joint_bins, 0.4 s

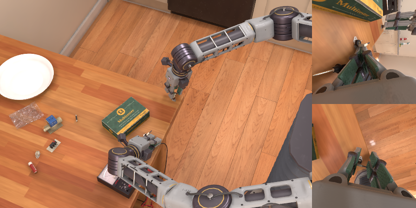R joints 65 27 -73 79 -123 86 86, 663 -120 38, 17 -6 -98, -60 -80 -6, 27. L joints 73 30 -102 51 152 -69 168, 651 113 18, -18 -81 -56, -5 -56 83, 0. Torso joints 415. Camera 301 874 1429, 23 -53 -82, -92 -39 -1

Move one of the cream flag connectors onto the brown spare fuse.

129 128 128 129 128 129 128 0 128 128 128 128 128 128 128 0 128
